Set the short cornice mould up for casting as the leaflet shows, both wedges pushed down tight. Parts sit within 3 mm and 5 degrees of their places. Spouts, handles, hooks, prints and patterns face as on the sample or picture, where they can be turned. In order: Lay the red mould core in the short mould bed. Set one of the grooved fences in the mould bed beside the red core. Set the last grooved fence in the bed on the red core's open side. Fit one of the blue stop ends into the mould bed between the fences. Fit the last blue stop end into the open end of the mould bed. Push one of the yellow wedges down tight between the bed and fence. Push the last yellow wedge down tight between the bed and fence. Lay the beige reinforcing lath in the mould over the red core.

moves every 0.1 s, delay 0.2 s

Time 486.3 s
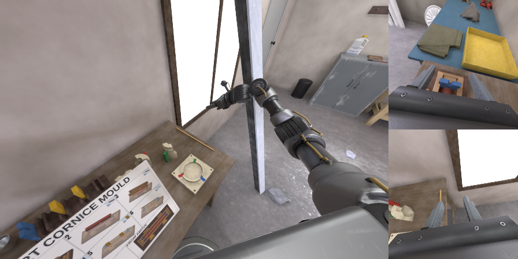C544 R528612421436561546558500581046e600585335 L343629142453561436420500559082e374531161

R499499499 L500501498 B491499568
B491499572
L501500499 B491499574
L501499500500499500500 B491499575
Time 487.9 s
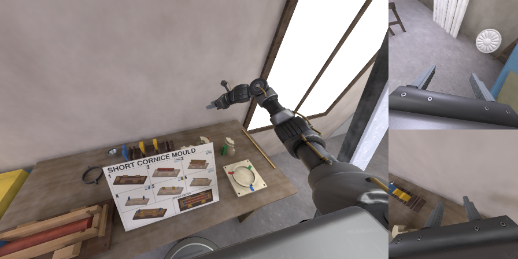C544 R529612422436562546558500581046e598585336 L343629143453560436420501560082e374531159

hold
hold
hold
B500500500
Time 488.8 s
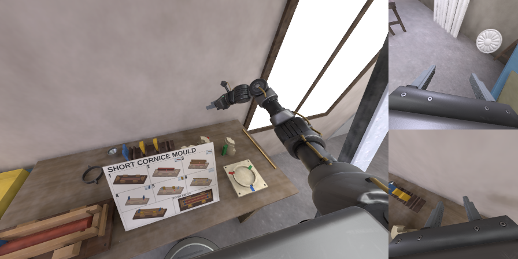C544 R529612422436562546558500581046e598584337 L343630143453560436420500560082e374530159

R500529500e500526499 L500529500e498528501
R500526500e500524499 L500525500e499525501
R500523500e500523500 L500523500e500523500
R501522500e500523500 L500521500e501522500
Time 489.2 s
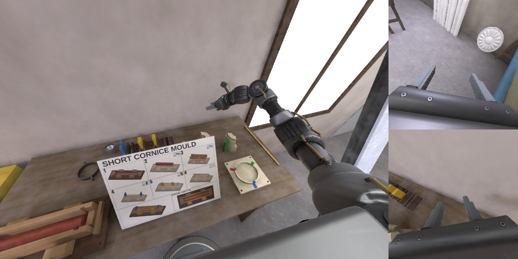C544 R528614422436561546558500581046e598586336 L343631143453560436420500560082e374532160

R501521500e500522500 L500521500e501521499
R500517500e500519501 L501516500e502518499
R500509500e500513501 L500510500e503511499
R500503500e500505501 L500503500
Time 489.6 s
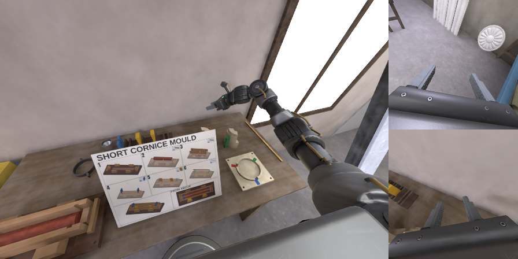C544 R528613422436562546558500581046e598585336 L343630143453560436420501560082e374531159

hold
hold
hold
hold
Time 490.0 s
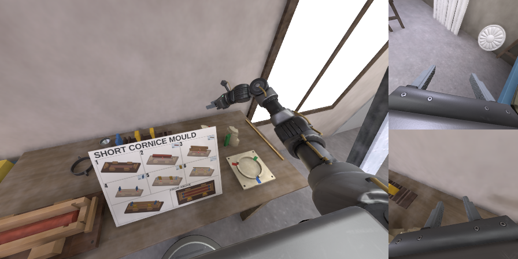C544 R529612422436562546558500581046e598585337 L343629143453560436420500560082e374531159

L499498504500500500508
L497494508e491494512
L492488517500501500500e484486524
R500500500 L486483524500503499500e483479530
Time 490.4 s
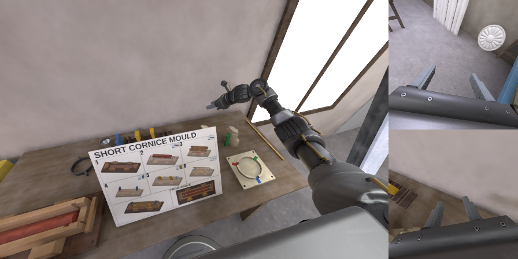C544 R529612422436561546558500581046e598585337 L342629144453560436420500560089e373530161

L480476534501506499500e488475529
L477472540501510500500e494472524
L476470543501514500500e499471521
L477471545500518500500e505473511
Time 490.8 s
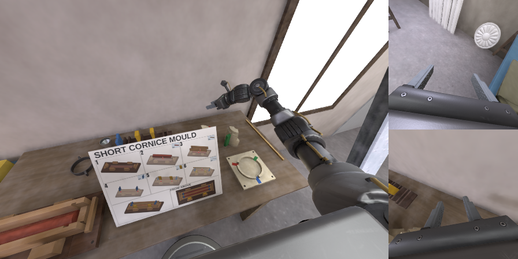C544 R529612421436562546558500581046e598585336 L336620156449561440424501565090e368521172

L479474544500520500500
L481478542500521500500
L483480540501521500500
L485481539501522500500
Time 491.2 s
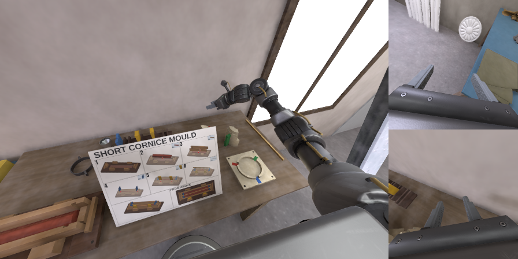C544 R529612421436562546558500581046e598585336 L326609175434562457446501584090e371512173

L488482540501522500500
L490483541500521500500
L491485543500521501500
L492486544500521501500e514516475
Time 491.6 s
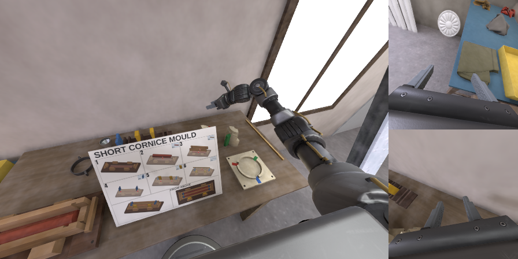C544 R528612422436561546558500581046e598585337 L322602191425562478472501596090e379511165

L494487544501522500500e514519475
L497488543501521500500e510519480
L499489544501521500500
L500490546500521500500
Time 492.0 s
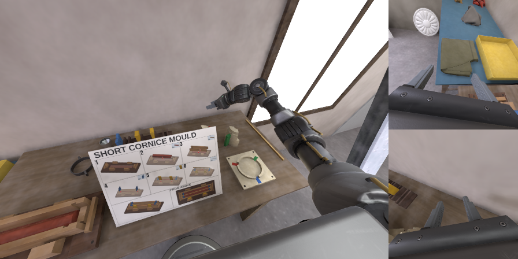C544 R529612422436561546558500581046e598585337 L320597206422562497497501600090e383516157

L501491546500521500500
L503492546500521501500
L506493545501521501500
L508494545501522500500
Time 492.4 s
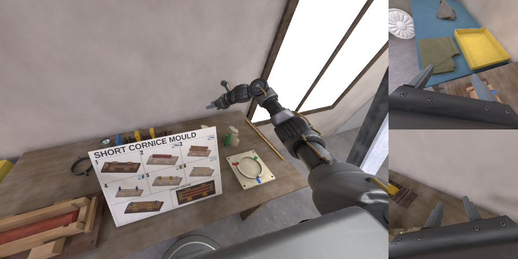C544 R529612421436562546558500581046e598585336 L320594224424562519525501597090e383523154

L509495545501522500500
L510495546500521500500
L512496546500521501500
L513497545501521501500e487519506
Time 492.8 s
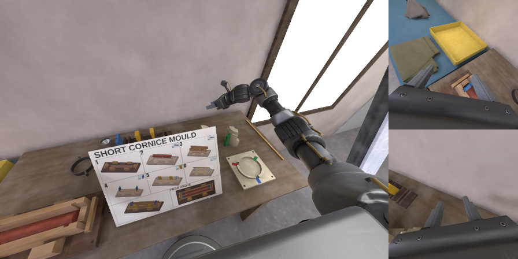C544 R529612422436561546558500581046e598585337 L323592242432562540551500586090e380529154

L514498543501521500500
L515498543501521500500
L517499542501521500500
L518500543501522500500
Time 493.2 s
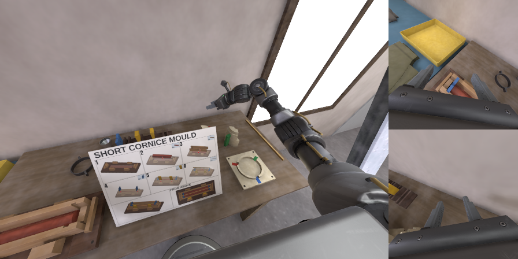C544 R529612422436561546558500581046e598585337 L329591259446561558573500568090e375535158

L519501542501521500500
L519501541501521501500
L521501541501521501500
L521501540501521500500
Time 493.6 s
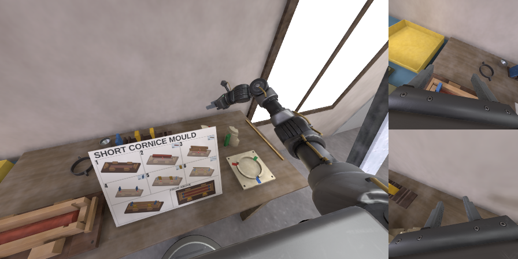C544 R529612421436562546558500581046e598585337 L336591276465560572590500544090e368539164

L522502540501521500500e481512525
L522502539501521500500
L522503539501521500500
L523503538501521500500
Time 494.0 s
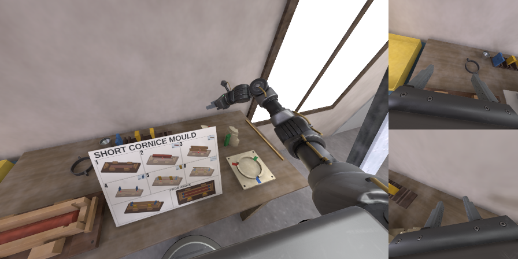C544 R529612421436562546558500581046e598585337 L345591293489559580599500513090e360543174

L524504537501521500500
L524504536501521500500
L525504536501521500500
L525504536501521500500
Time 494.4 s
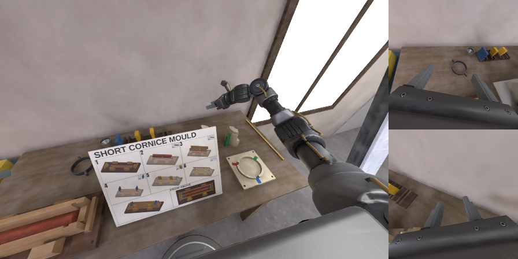C544 R529612421436562546558500581046e598585337 L353593306509558581599500488090e354547188

L525505535501520499500
L525506535501521499500
L526506534501521499500
L526506533501521500500
